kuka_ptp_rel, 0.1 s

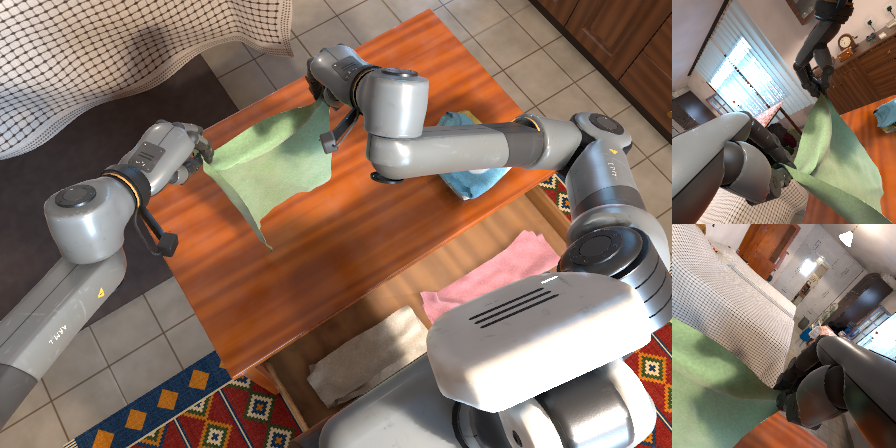R joints 36 49 -37 136 21 -95 64, 538 -126 1105, 23 -1 -97, 97 -2 23, 0, tips 15 48 120, 24 56 125, 6 54 124, -13 50 121. L joints 110 86 -126 123 17 8 77, 543 90 1108, 20 -33 -92, -51 77 -39, 0, tips 14 -49 120, 24 -54 124, 6 -57 124, -13 -50 121. Torso joints 694. Base. Camera 110 117 1834, 31 -18 -93, -53 -85 -1

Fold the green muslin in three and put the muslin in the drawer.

R: PTP_REL {A1 -0.08, A2 0.00, A3 -0.05, A4 0.08, A5 -0.08, A6 -0.01, A7 0.05}
L: PTP_REL {A1 -1.47, A2 -0.34, A3 1.24, A4 -1.68, A5 -2.25, A6 3.14, A7 0.33}
